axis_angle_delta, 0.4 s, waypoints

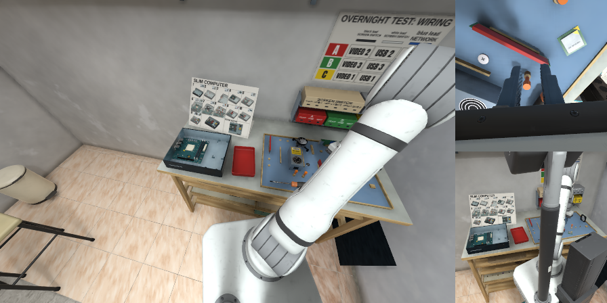R 339 -380 946, 0 1 -100, -97 -26 -1, 22. Base. Camera 0 141 1536, 64 -8 -76, -12 -99 0

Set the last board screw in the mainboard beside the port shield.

position: -4.4 -14.2 -2.2; rotation: -0.04 0.04 1.00 9.7
